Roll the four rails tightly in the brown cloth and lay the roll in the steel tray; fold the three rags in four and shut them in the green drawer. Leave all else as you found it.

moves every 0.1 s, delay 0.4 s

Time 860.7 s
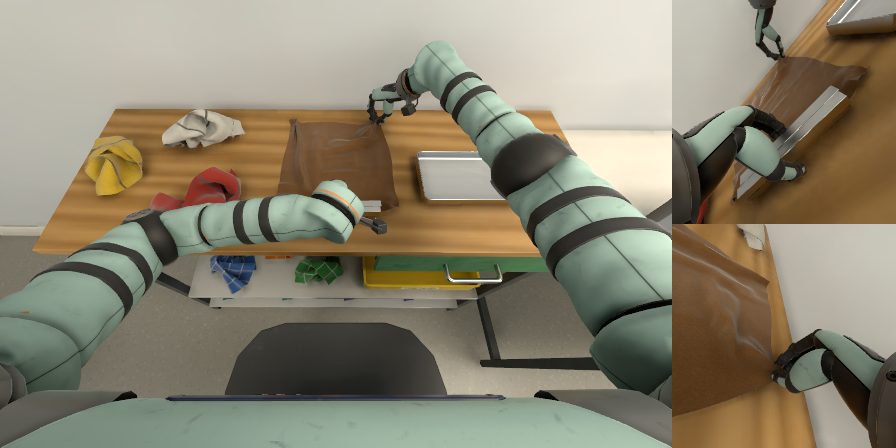C562 R526620387498600502423498564000t514535603i518547605m504548604e564568303 L500622321500600506501506400041t513487604i518434605m504434605e426593289 E500555

L500500499t500490499i500506499m500503499
Lt501483497i500511498m500506499
Lt500500501i500499500m500501500
Lt500506501m500499501
Lt500509501i500495501
Lt500509500i500498500
Lt500499500i500504500m500504500
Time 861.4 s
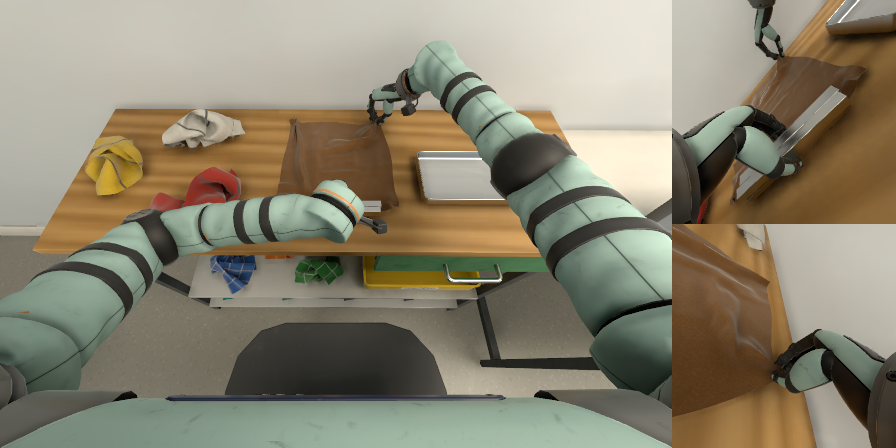C562 R526620387498600502423498564000t514535603i518547605m504548604e564568303 L500622321500600506501506400027t513479603i518439605m504438604e426593289 E500555

Lt500496500i500505500m500505500
Lt500496500i500505500m500506500
Lt500496500i500499500m500500499
Lt500496500i500499500
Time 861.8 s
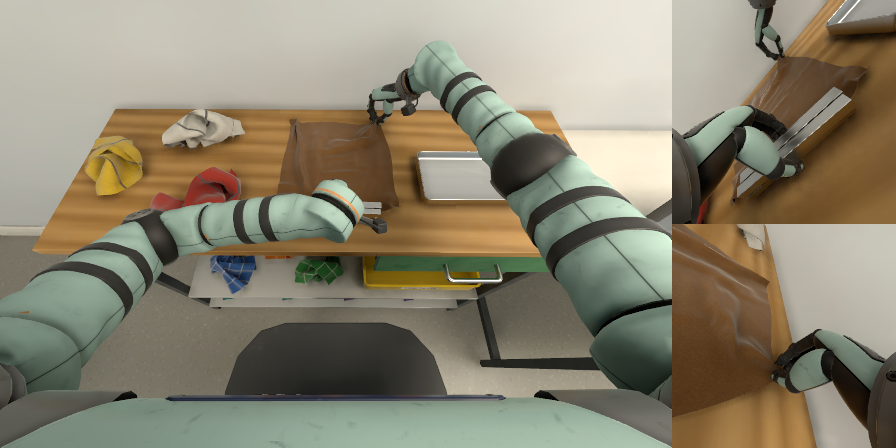C562 R526620387498600502423498564000t514535603i518547605m504548604e564568303 L500622321500600506501506400036t513484604i518435605m504436605e426593289 E500555

hold
Lt500496500
Lt500495500
Lt500494499i500504499m500501500
Lt501483495i499511497m500505499
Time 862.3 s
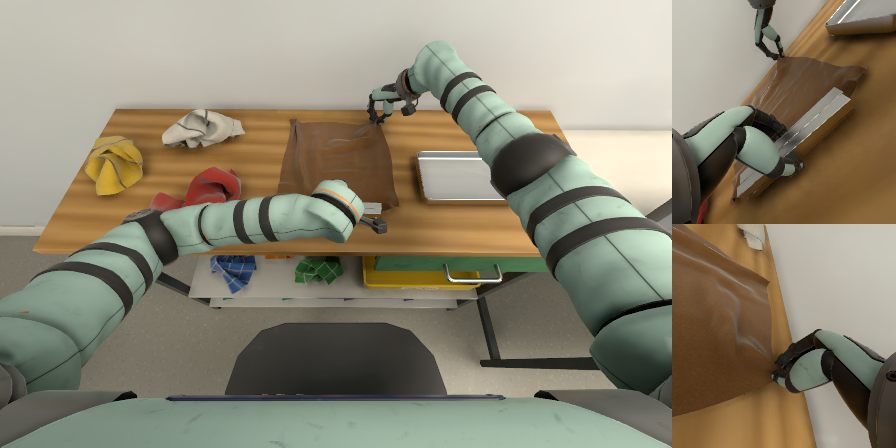C562 R526620387498600502423498564000t514535603i518547605m504548604e564568303 L500622321500600506501506400031t513481604i518438605m504438605e426593289 E500555

Lt503472490i499519495m500510498
Lt504468486i499521494m500511497
hold
Lt504468486i500522493m500511497
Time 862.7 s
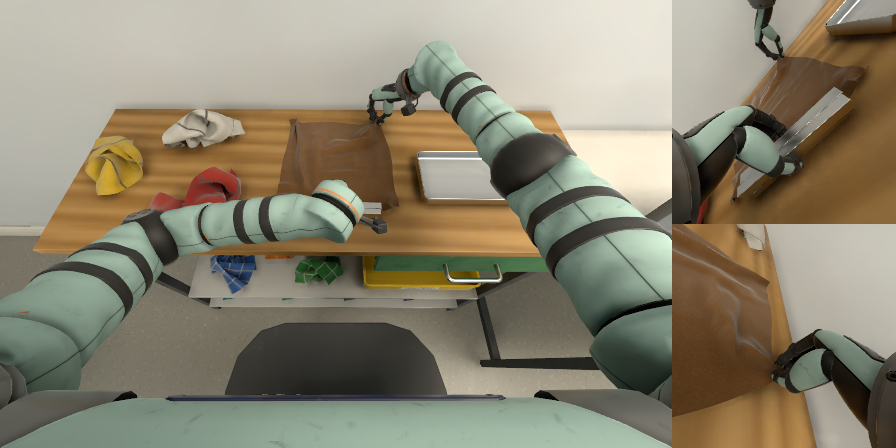C562 R526620387498600502423498564000t514535603i518547605m504548604e564568303 L500622321500600506501506400030t513480605i518438605m503438605e426593289 E500555

Lm501511496
Li499522492
hold
hold
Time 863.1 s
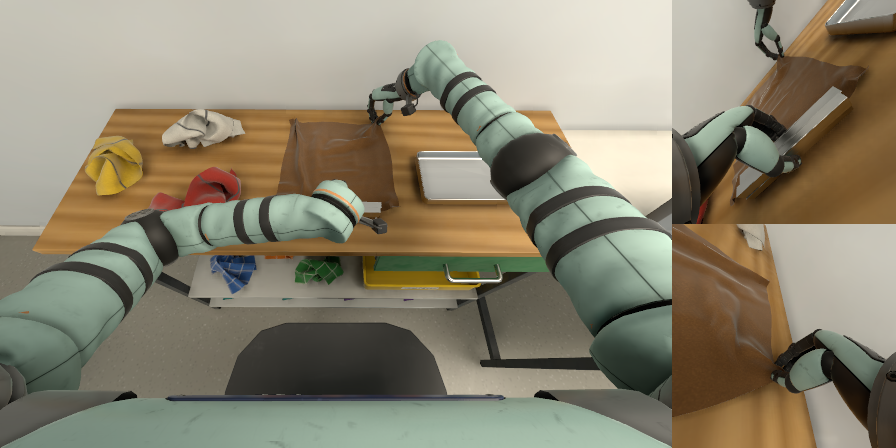C562 R526620387498600502423498564000t514535603i518547605m504548604e564568303 L500622321500600506501506400024t513477604i517441605m503440605e426593289 E500555

hold
hold
hold
hold
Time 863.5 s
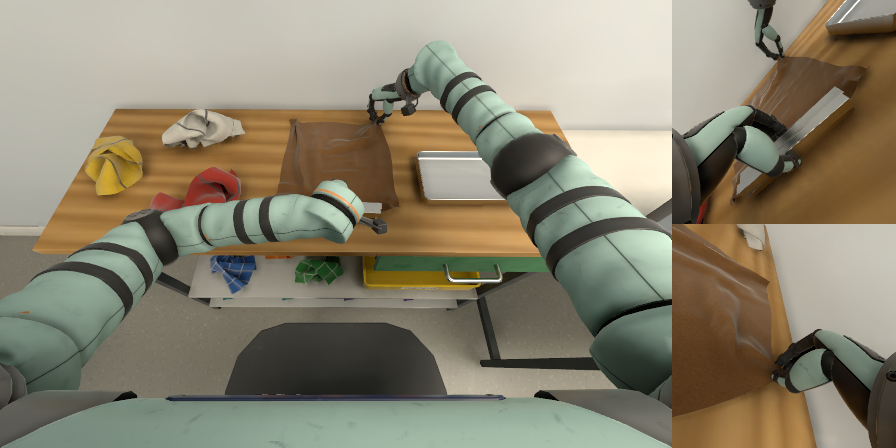C562 R526620387498600502423498564000t514535603i518547605m504548604e564568303 L500622321500600506501506400024t513477604i518441605m504440605e426593289 E500555

hold
hold
Lm500511496
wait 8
Lm500511496
hold
hold
hold
hold
hold
hold
Lt503469486
hold
hold
hold
hold
hold
hold
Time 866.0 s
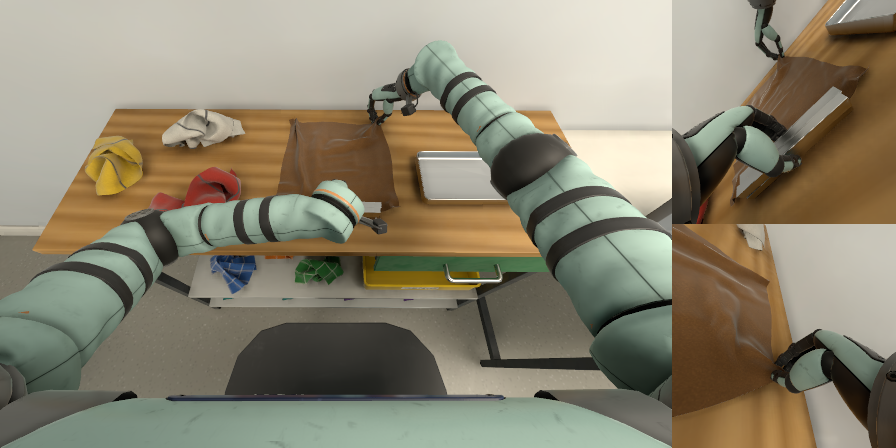C562 R526620387498600502423498564000t514535603i518547605m504548604e564568303 L500622321500600506501506400024t513477604i517441605m503440605e426593289 E500555

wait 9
L499498499
L499497499
L500496499
L500495499
L500493499
L500492500
L500490500
L500490501
L500492503
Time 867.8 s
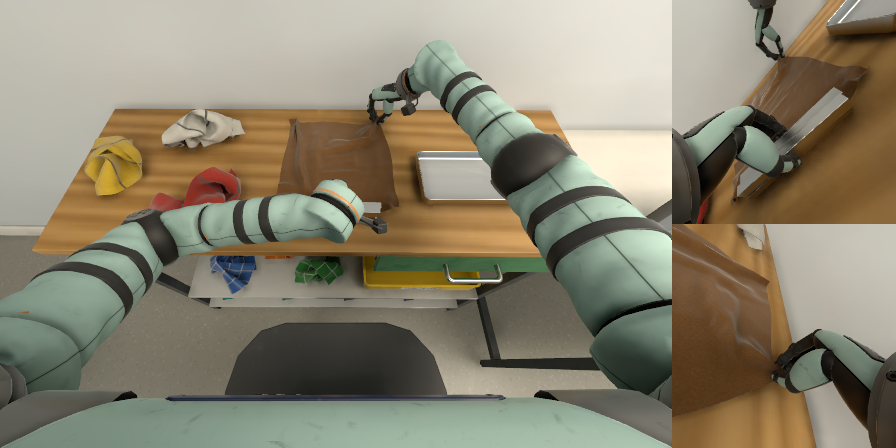C562 R526620387498600501423498564000t514535603i518547605m504548604e564568303 L500622320500600506501506400024t513477604i517441605m503440605e426593289 E500555

L500494504
L499495505
L499495505
L500494505
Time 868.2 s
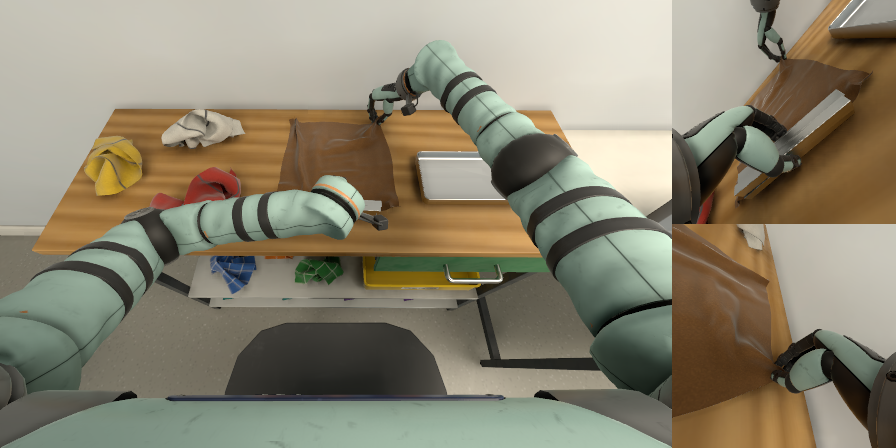C562 R526620387498600502423498564000t514535603i518547605m504548604e564568302 L500620322500600506501506400024t513477604i517441605m503440605e427592289 E500555

L500494505
L500495503
hold
hold
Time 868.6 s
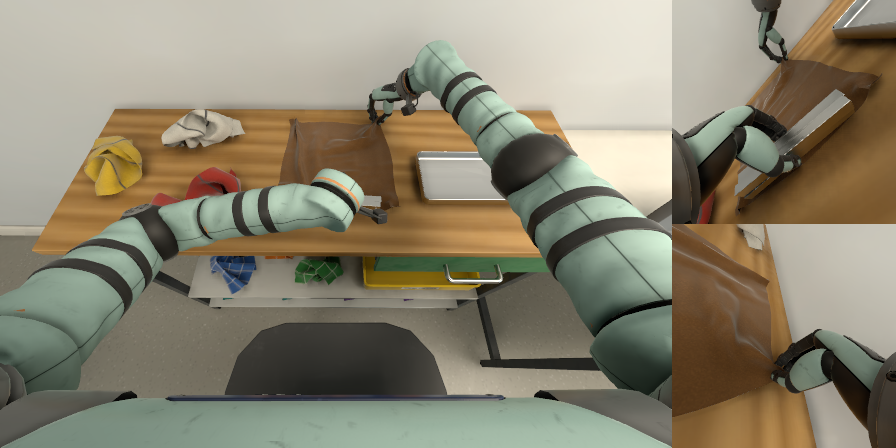C562 R526620387498600501423498564000t514535603i518547605m504548604e564568302 L500620324500600506501506400024t512477604i517441605m503440605e427591290 E500555

hold
hold
hold
hold
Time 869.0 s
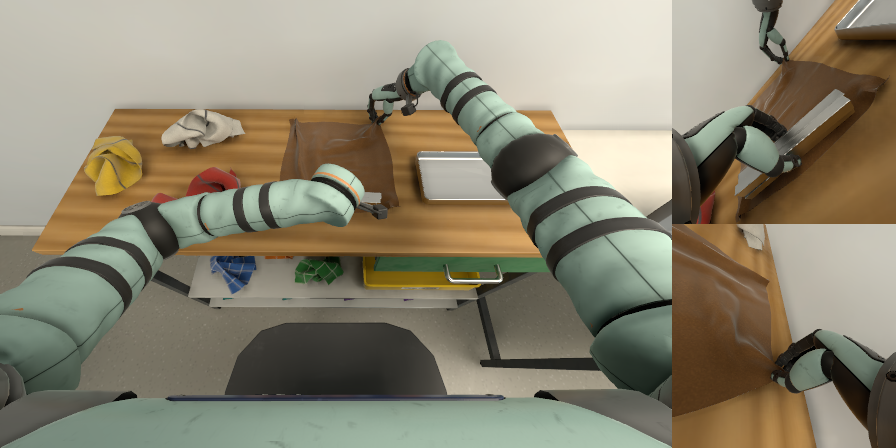C562 R526620387498600501423498564000t514535603i518547605m504548604e564568302 L500619326500600506501506400024t512477604i517441605m503440605e427590291 E500555

hold
hold
hold
hold
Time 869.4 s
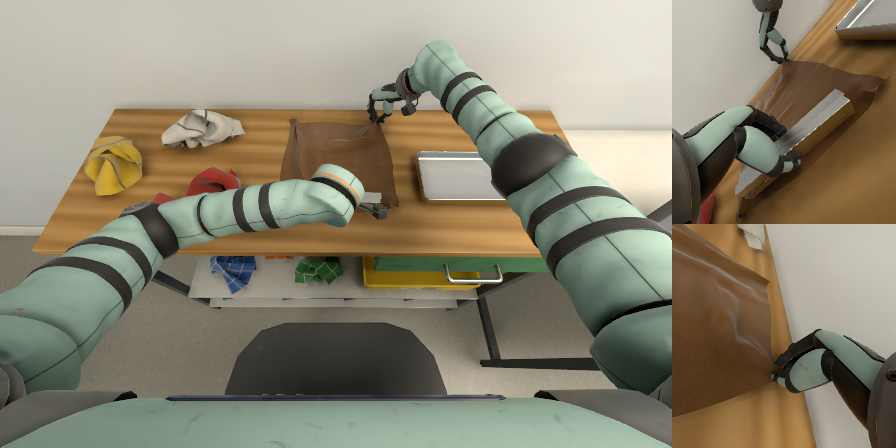C562 R526620387498600501423498564000t514535603i518547605m504548604e564568302 L500619326500600506501506400024t512477604i517441605m503440605e427590291 E500555

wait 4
Lm500512495
hold
hold
Lm501511496
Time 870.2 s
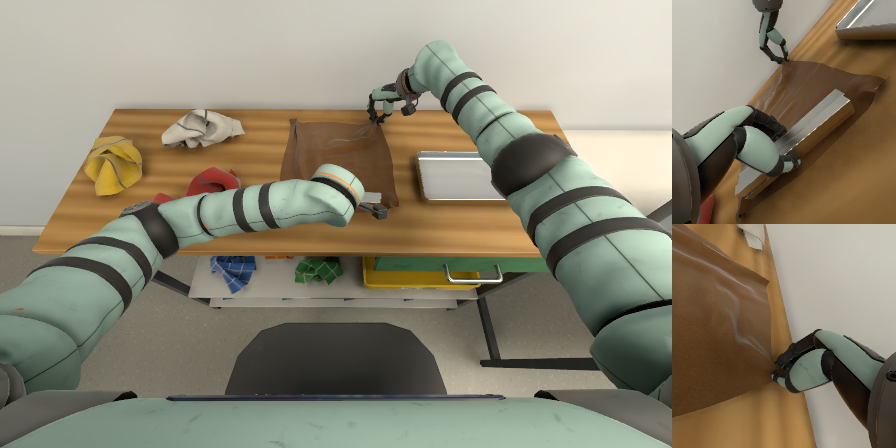C562 R526620387498600501423498564000t514535603i518547605m504548604e564568302 L500619326500600506501506400024t512477604i517441605m503440605e427590291 E500555

hold
hold
hold
hold
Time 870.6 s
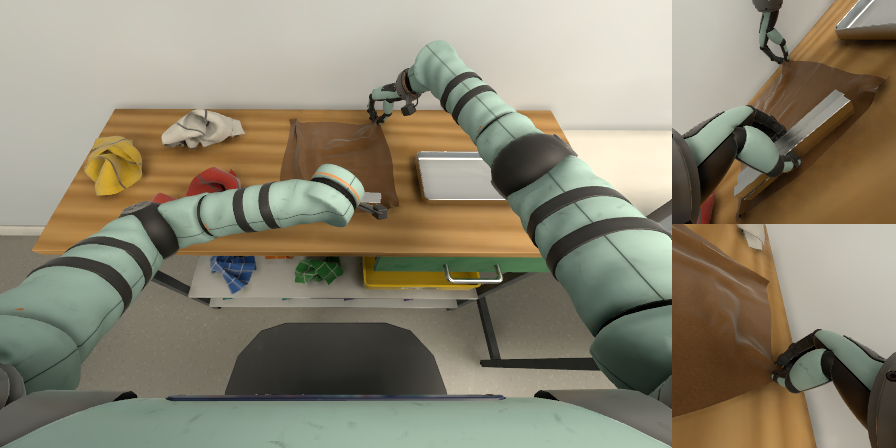C562 R526620387498600501423498564000t514535603i518547605m504548604e564568302 L500619326500600506501506400024t513477604i517441605m503441604e427590291 E500555

hold
hold
Lt504469487
hold
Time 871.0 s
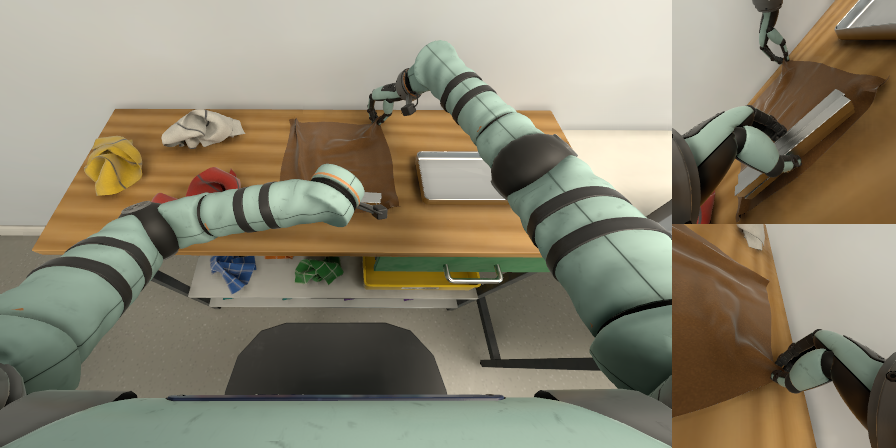C562 R526620387498600501423498564000t514535603i518547605m504548604e564568302 L500619326500600506501506400024t513477604i517441605m504440605e427590291 E500555

hold
L499494503
L499493508500500501500t503469486e501490507
L500493511
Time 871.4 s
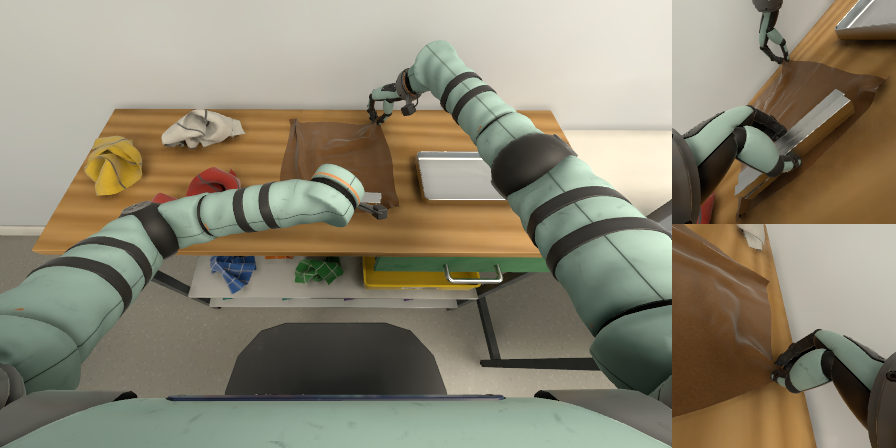C562 R526620387498600501423498564000t514535603i518547605m504548604e564568302 L500619326500600506501506400024t513477604i517441605m504440605e427590291 E500555

L500493511500501501500
L500494512
L500494513501500500500
L499495514
